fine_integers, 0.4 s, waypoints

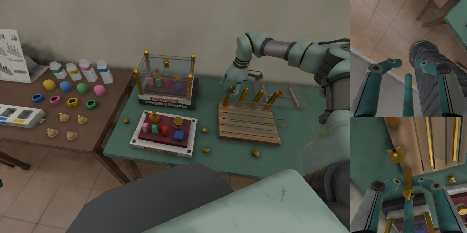R 521 -469 128, 0 0 -100, -27 96 0, 16, tips 0 -17 146, 13 8 145, -13 8 145. L 299 344 272, 0 0 -100, 67 -74 0, 34, tips 0 25 146, 21 -13 147, -22 -13 147. Base. Camera 93 -26 636, 58 -21 -79, -34 -94 0
52089,-46861,12761,-4224,31117,22,1602,0,-1719,14577,1314,762,14514,-1328,829,14533,29885,34402,27242,29280,11321,7,3423,0,2516,14625,2147,-1256,14684,-2180,-1285,14669,0,0,0

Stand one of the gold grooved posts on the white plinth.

52098,-46859,16096,-4227,31113,19,117,0,-591,14097,62,-15,13748,24,-28,13789,29872,34420,27242,29277,11321,9,3418,0,2526,14625,2135,-1258,14688,-2168,-1289,14674,11,13,-6
